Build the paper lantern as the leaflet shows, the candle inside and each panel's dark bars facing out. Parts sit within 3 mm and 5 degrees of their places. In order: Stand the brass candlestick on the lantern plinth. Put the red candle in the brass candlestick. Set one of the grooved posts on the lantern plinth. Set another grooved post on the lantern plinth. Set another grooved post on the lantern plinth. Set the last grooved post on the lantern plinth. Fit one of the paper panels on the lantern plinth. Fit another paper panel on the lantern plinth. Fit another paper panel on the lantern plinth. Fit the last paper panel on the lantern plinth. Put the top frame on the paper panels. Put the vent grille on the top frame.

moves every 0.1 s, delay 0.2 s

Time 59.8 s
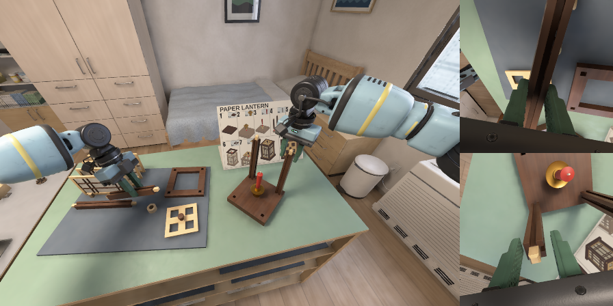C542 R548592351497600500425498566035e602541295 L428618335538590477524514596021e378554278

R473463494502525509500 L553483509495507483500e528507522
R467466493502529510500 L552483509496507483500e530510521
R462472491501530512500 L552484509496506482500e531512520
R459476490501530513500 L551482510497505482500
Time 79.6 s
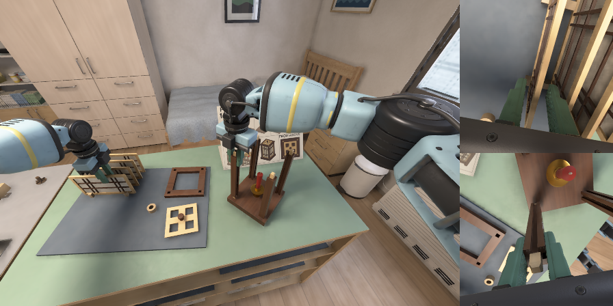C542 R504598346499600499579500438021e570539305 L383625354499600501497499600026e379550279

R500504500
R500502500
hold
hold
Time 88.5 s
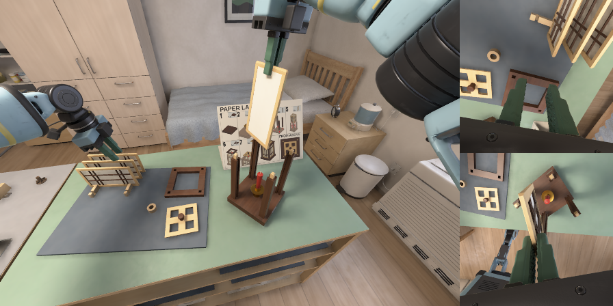C542 R527531357493600495584509554005e559511297 L398602359513599507490495599026e379541280

R520511509503480496500 L481528509496503508500
R514512506502487497500 L488522506498502506500
R508510503501494499500 L494516503
R503506501500498500500 L498509502
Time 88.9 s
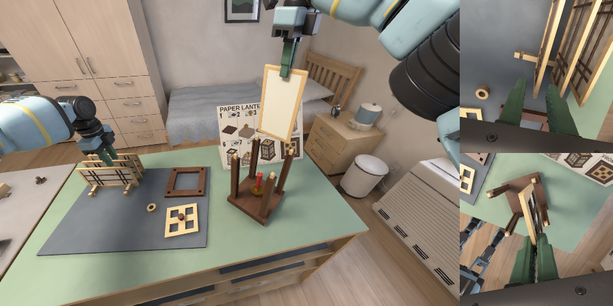C542 R536535361500600499564501577005e565512298 L388613363501600500496500600026e388547287

hold
hold
hold
hold
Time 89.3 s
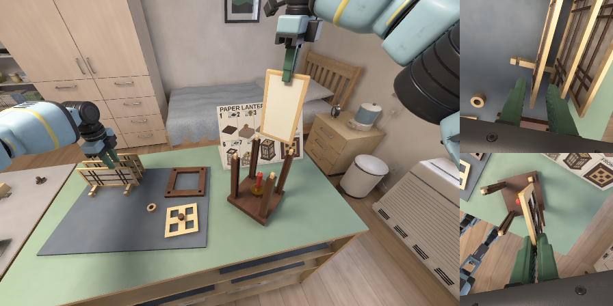C542 R537537362500600500563501578005e567513298 L388615364500600500496500600026e389549288

R501502500501500500500 L500503500
R501503500 L499507501
R501506499501499501500e512499499 L499512501500501501500
R501508499500499502500e513501499 L499515501
R502510499500500502500 L499516501
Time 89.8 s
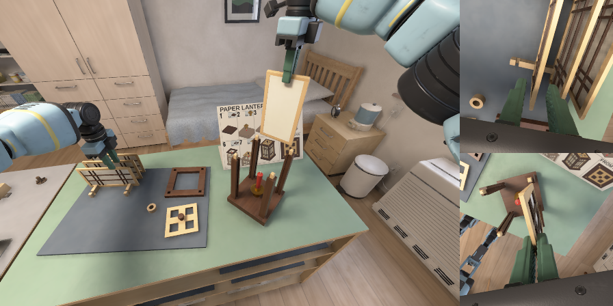C542 R537538362499600501563500578005e570514298 L388617364500600500496500600026e390550289

R501512499 L500516501501500500500
R500511500 L500510501501500500500
R500511500 L499506500
R500509500 L500503500
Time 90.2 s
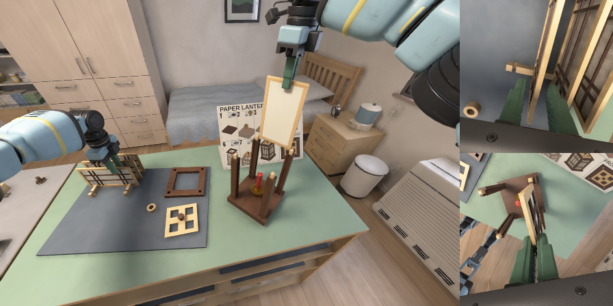C542 R537542361497600501562501578005e574516298 L387624364499600501497499600026e391553289

R500507500 L501501500500500500474
R500505500
R500503500
R500501500
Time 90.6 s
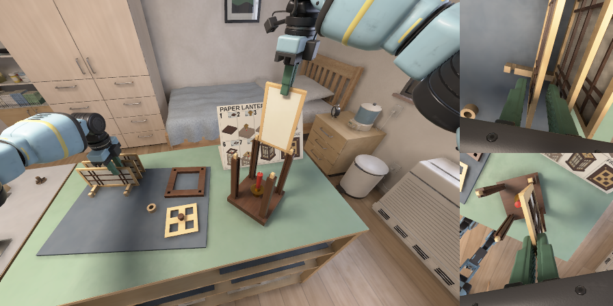C542 R537546361497600501562501578005e576517298 L387625365499600501497499600012e391554289

hold
hold
hold
L500496500e500494500
L500490500
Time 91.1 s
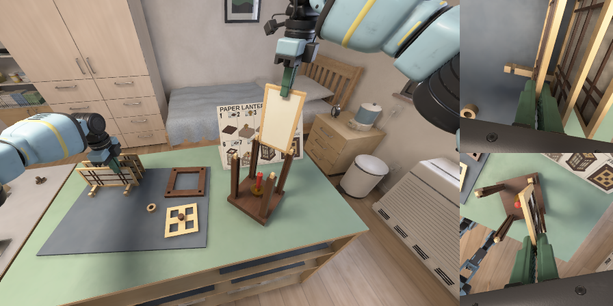C542 R537546361497600501562501578005e576517299 L387625365499600501497499600005e391554289

R500500500 L500480500
L500474500
L500475500
L500481500
